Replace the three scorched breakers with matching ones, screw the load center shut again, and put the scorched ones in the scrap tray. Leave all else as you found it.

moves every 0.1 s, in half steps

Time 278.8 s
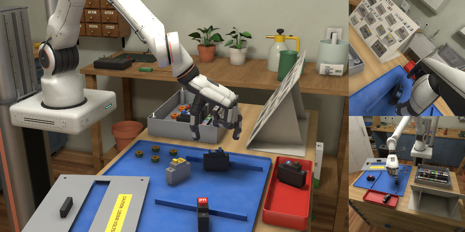C521 R529620520501600499600499499063t521509677i521624678m509562605r486557594l470555584e429505577

hold
R498498501501500502500
hold
hold
R498512501500490500500
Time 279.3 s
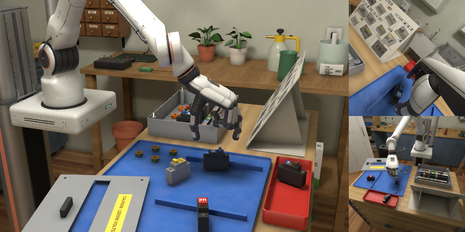C521 R529620520500600500600500500063t521509677i521624678m509562605r486557594l470555584e429506577

R497528503500482500500
R497544503500482500500
R498550501500486500500
R498552501
R498548501t500503500i500497500
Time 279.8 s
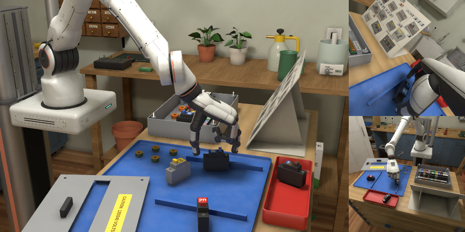C521 R529633520499600500599501512063t521509677i521624678m509562605r486557594l470555584e434511571

R497534503t500505500i500495500
R497522503
R498508501t500504500i500496500
R498502501t500504500i500495500
R498498501t501517499i501483499m500500497r500501497l500500498
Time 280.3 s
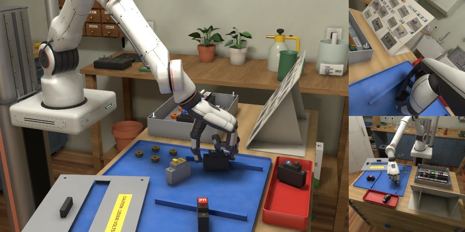C521 R529638520500600500599500512053t521516677i521616678m509562605r486557594l470555584e436513569

Rt500503500i500497500m500499500r500501500l500500501
Rt500499500i500502500r500500501l500500501
Rt500515498i501484498m500500499r500500499l501500500
Rt502533495i503467494m500500496r500500496l501501496
Rt503544490i505456489m500500495
Rm500500495r500500496l501501496
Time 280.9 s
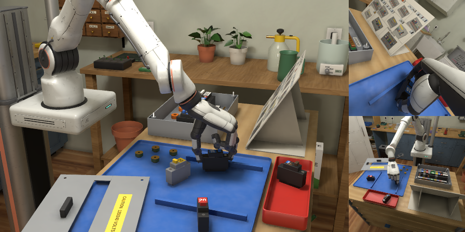C521 R529638520500600500599500512045t521520676i521611678m509562602r486557591l470556582e436513569

Rt504545489i505456488m500500495r500500496l501501497
Rm500500496r500501496l501501497
Rm500500496r500501496l500501497
R498496501t504542490i505458489m500500496r500501496l500501497
R498486501t504540491i505460490m500500496r500501496l500501497
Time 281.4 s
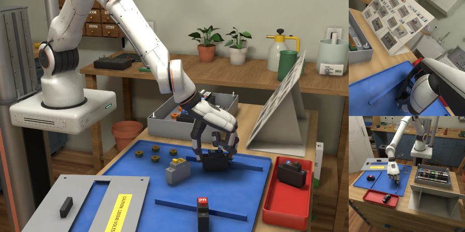C521 R529638520500600500599500512045t521521676i521611678m509562594r486558584l470558576e436513569

R498472501t503537493i504462492m500501496r500501496l500501497
R498450501t503535493i503464492m500501497l500501497
R500434500t503534493i503465492m500502498r499502498
R500440500t503533494i503466493m500501498
R498458501i503467493m500501499r499502499
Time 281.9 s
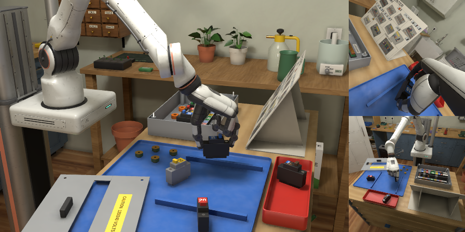C521 R529626520500600500599500511046t521521677i522612678m509564589r486560580l469559572e432509573

R498478501
Rt503534493i504466493
hold
R498498501t503536493i504463492
Rt504539492i504460491
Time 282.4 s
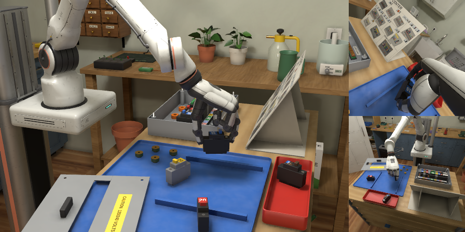C521 R529623520500600500599500512046t521521676i522612678m509564589r485561580l469559572e431508574

Rt504541491i504459490
Rt504540491
Ri504460491
R498494501t503539492i504461491
R497476503
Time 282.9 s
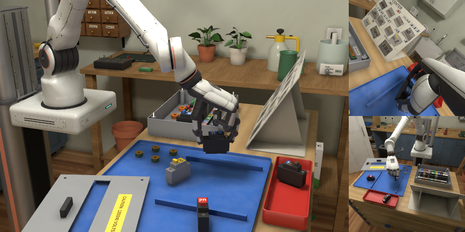C521 R529623520500600500599500512046t522521677i520611678m509564589r485561580l469559572e431508574

R495456504500504500500t503538492i505462492
R483444514500520500500t503536492i506464492
R472444529500538500500t502535493i505465493
R467456535500548500500
R467472535498548501500t503537493i503463492
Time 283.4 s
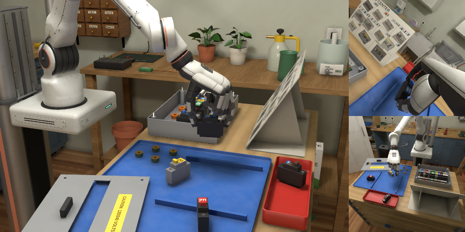C521 R524611525501600501599499487046t521521677i521611678m509564589r485561580l469559572e421499585

R470484530498544501500
R473486528498538501500
R477486525500532503500
R480488522500530503500t503536493i504464493
R483490520497528503500
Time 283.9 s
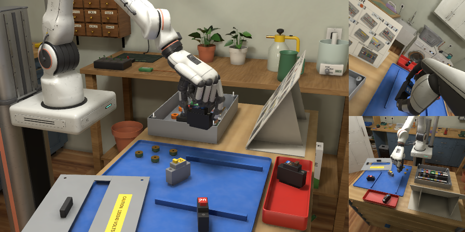C521 R518607533501600501588500453046t521520677i521611678m509564589r485561580l469559572e412494596

R484492519497526503500
R485492520498526501500t502535493i504465492
R485492520500526503500
R487492522500528503500t502534494i504466493
R487494524498532501500
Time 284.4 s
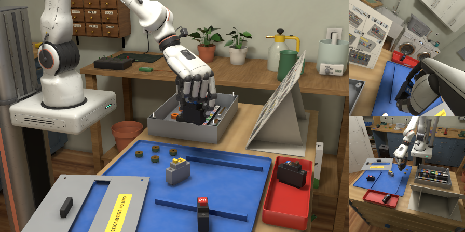C521 R515605537500600501575500434046t521520677i521611678m509564589r485561580l469559572e407493602

R487494532498538501500
R487494537498544501500
R489498546500554503500
R492500556500566503500
R498502567497576503500
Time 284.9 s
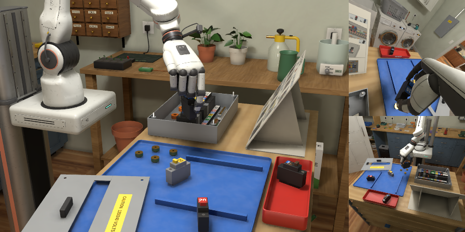C521 R511605549501600501534500406046t521520677i521611678m509564589r485561580l469559572e407492606

R502508574498582504500
R506510581500586503500
R507514586503590503500
R505514587503592503500
R507514589503594503500
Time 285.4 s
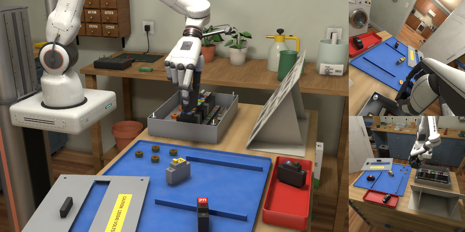C521 R513607569502600499462500407046t521520677i521611678m509564589r485561580l469559572e429499608

R506514591504594505500t503535493
R505516590505594503500
R505516590504596502500
R505514590503596500500t503536493i504464492
R504512586504592499500t503537493
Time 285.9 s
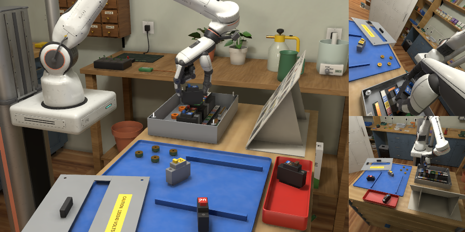C521 R515611593500600498404500472046t521520677i521611678m509564589r485561580l469559572e449511609

R502510580506584500500
R500512562506566500500
R499518540506542498500
R499516517506522498500
R498508504
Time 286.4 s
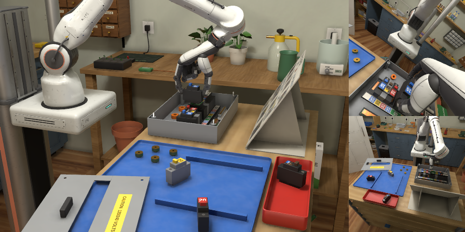C521 R515615610499600498406500533046t521520677i521611678m509564589r485561580l469559572e453514608

hold
hold
hold
R497498500
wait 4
R497498497
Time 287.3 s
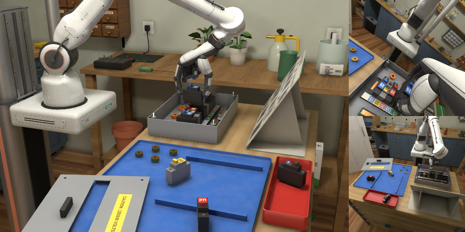C521 R516616610500600500406500533046t521520677i521611678m509564589r485561580l469559572e453514607

hold
hold
hold
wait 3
R497506500513498494500
R498512501522494489500
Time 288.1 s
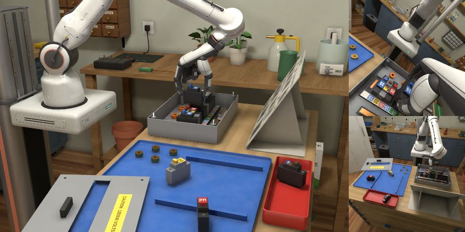C521 R516617611502600506405500532046t521520677i521611678m509564589r485561580l469559572e452513607

R498514501
R500514506498498501500
R501512507488498505500
R501508507485500504500
R500512506485500504500
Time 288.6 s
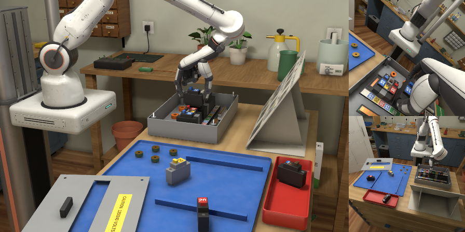C521 R516619611501600502405500530046t521520677i521611678m509564589r485561580l469559572e453515607

R501514507487500503500t502538492i504463492
R501516507490500503500i504462491
R500518506494500502500t503539492i505461491
R501518507t503541491i505460490
R501518507t502542491i504459490
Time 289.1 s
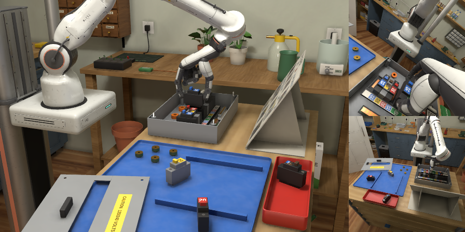C521 R516619612499600496405500530046t522520677i523611678m509564589r485561580l469559572e455516609

R501518507t502543490i503458489
R501520507t502545490i503457489
R500522506502500499500t502544490
R500524503506500498500i504458489
R497526500509500495500
